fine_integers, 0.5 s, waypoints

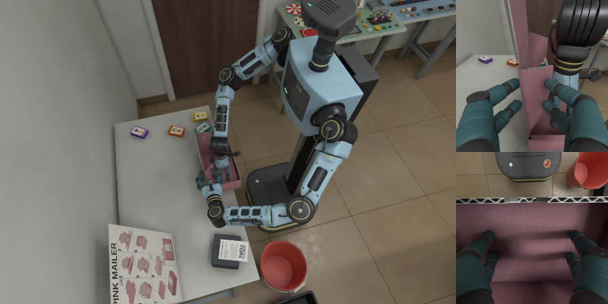R 416 14 815, 0 0 -100, 2 100 0, 105, tips 19 -61 131, 19 60 131, -19 60 131, -19 -61 131. L 495 99 954, -2 -96 -29, -100 2 0, 32, tips 18 25 131, 19 -24 131, -19 -24 131, -19 24 131. Base. Camera 541 646 2016, -13 -51 -85, -97 26 -1
41647,1367,81522,263,31393,8,10477,1872,-6062,13129,1857,6035,13143,-1857,5996,13091,-1857,-6055,13139,49541,9945,95420,14017,-14332,10444,3216,1821,2476,13117,1857,-2360,13110,-1857,-2361,13112,-1857,2380,13116,0,0,0

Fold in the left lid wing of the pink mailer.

41594,1312,80542,274,31379,-7,8979,1876,-5697,13246,1857,6050,13113,-1857,5941,13113,-1857,-5838,13250,49662,9348,95300,14072,-14312,10452,1406,1871,1565,12905,1857,-1303,12814,-1857,-1288,12789,-1857,1293,12828,-7,2,2
